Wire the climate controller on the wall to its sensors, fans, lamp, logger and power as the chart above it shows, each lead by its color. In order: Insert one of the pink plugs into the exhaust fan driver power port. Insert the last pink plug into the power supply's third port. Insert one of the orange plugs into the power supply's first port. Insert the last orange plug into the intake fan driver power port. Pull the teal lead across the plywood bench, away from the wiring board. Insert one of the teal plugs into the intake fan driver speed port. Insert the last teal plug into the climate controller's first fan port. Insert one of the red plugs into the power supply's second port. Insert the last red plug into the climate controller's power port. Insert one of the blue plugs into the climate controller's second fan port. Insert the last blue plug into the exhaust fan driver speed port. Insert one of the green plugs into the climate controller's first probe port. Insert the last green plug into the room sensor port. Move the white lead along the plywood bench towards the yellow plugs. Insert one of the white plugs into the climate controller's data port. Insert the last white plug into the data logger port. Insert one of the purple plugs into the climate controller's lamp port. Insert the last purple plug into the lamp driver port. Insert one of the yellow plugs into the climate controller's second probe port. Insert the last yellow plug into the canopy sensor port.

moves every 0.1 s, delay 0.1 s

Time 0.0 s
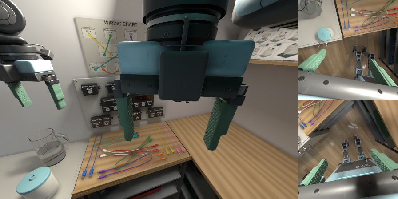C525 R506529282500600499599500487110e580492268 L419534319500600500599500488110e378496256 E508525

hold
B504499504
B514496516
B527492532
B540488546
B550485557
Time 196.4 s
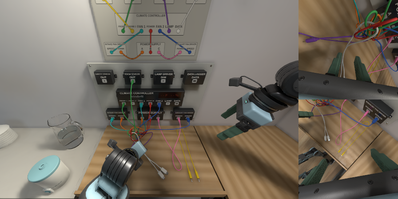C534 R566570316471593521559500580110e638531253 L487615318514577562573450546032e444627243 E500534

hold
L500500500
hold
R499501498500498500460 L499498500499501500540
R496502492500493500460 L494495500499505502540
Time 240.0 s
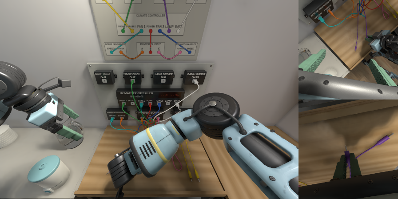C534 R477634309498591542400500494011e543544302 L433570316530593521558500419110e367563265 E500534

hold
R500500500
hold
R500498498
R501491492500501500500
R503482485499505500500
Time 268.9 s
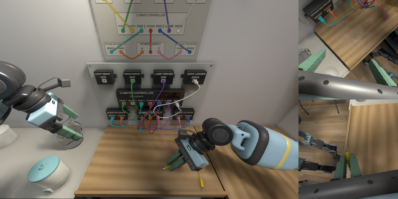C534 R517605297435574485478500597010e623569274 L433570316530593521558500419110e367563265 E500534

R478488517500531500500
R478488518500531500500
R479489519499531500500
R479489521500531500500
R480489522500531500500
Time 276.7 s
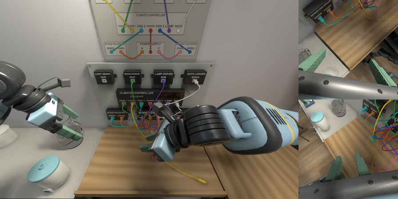C534 R495581304440575528543500590033e606551292 L433570316530593521558500419110e367563264 E500534

R523514485500468499500
R524514486500468499500
R525513485500468499500
R525514485500468499500
R525514485500468499500e503508496
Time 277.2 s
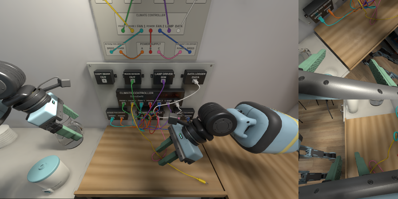C534 R509589296436575486480501598033e618556282 L433570316530593521558500419110e367563264 E500534

R526514485501468500500e501506498
R527514485501468500500
R528515485500468499500
R528513487500468499500
R528514487501468499500
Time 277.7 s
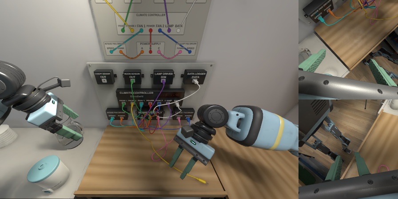C534 R523596287454575453429500570033e618561281 L433570316530593521558500419110e367563265 E500534

R528514487501468499500e493498506
R528514488501468499500e494496506
R529513490501469499500e493499506
R529515489500469499500e494503505
R529514490501468499500e494502504
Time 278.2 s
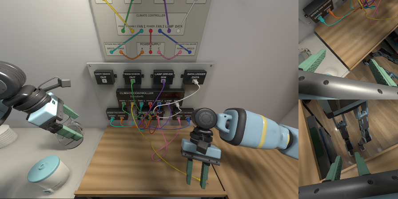C534 R537602282484576437403500524033e615562284 L433570316530593521558500419110e367563265 E500534

R529513491501468499500e495492505
R528514492501468500500e496481507
R528516494500469500500e496476508
R526521502500471500500e492477509
R523528515501474500500e489482510
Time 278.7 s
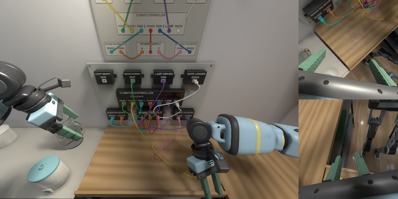C534 R554611276525576440408500461033e613556287 L433570316530593521558500419110e367563265 E500534

R518533526501480500500e486495510
R510534533500489500500e485508510
R504529531500496500500
R501522524
R500512515
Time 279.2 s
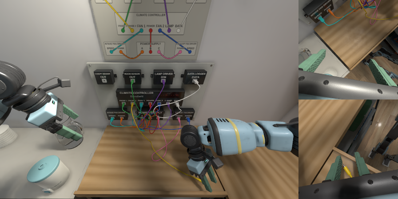C534 R562627289542576450424499435033e606555291 L433570316529593521558500419110e367563264 E500534

R499505506
hold
hold
R500500500
R500506502500498499497
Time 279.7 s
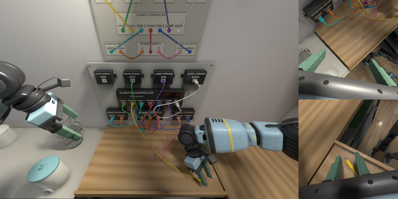C534 R562630293542576451424500435033e604557292 L433570316530593521558500419110e367563265 E500534

R499515504498495498500
R498521504497494497500
R498520504498496498500
R498518503499498499500
R498516503
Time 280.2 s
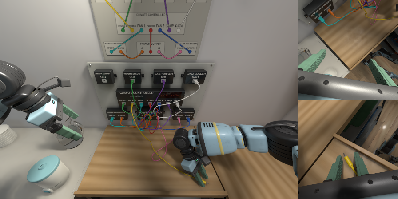C534 R561638294548573451428500430030e599561294 L433570316530593521558500419110e367563264 E500534

R498512502
R499506501
hold
hold
hold
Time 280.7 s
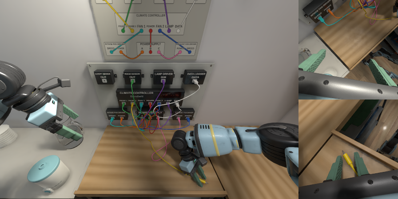C534 R561641295549572451429500430030e596564295 L433570316530593521558500419110e367563265 E500534

R498503502501500501500
R497502503501500501470
R497501503
hold
hold
hold
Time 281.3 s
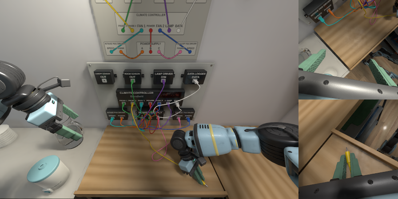C534 R560641296549572451429500430011e596564295 L433570316530593521558500419110e367563265 E500534

Re502504497
Re505512494
Re506518492
Re506519492
R501500500e505517492
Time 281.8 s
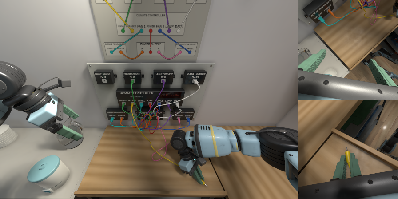C534 R560642296548573451429500430010e597569294 L433570316530593521558500419110e367563265 E500534

R501491499e505503496
R501480499e505490500
R498470500501503499500e506484502
R495465500501507499500e505485502
R490469499501515498500e503489502
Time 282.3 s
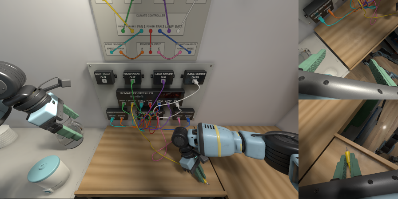C534 R560634296547573451428501431010e600569292 L433570316530593521558500419110e367563265 E500534

R484478499502523496500e500493502
R480486498503529494500
R478487498503530494500
R478488498502531494500
R478488499501531494500
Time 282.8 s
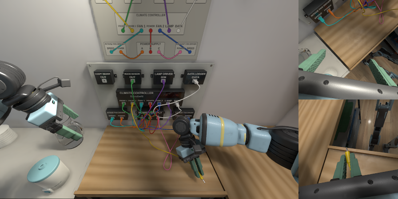C534 R551622295530573438406510466010e601565293 L433570316530593521558500419110e367563265 E500534

R478489499500531494500e504496499
R477488499499531494500e505495498
R477487500498531494500e506497497
R477487501496531495500e507498496
R477488502495531495500e508499496
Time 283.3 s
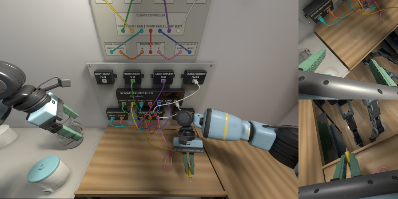C534 R539616295500571430405522523010e603564292 L433570316530593521558500419110e367563265 E500534

R477487503495531495500e509498495
R477488504495530495500e510498494
R477487506495530496500e511497493
R477488507494531497500e512498493
R478487508494531497500e513497492
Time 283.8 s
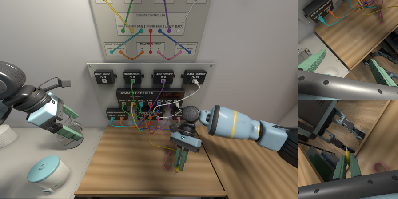C534 R526609297467567433434535567010e608563289 L433570316530593521558500419110e367563265 E500534

R478487509494531497500e512496492
R478487510494531497500e512495492
R479488510493531498500e511495492
R479488511493530498500e510493493
R479487513494530499500e508490495
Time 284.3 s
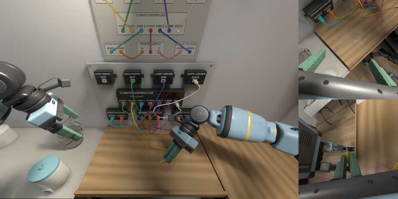C534 R514603302437563454483546587010e614560285 L433570316530593521558500419110e367563265 E500534

R479488514493531499500
R480487515493531499500
R480487515493530499500
R482488514494528501500e497476504
R484489513495526502500e495473505
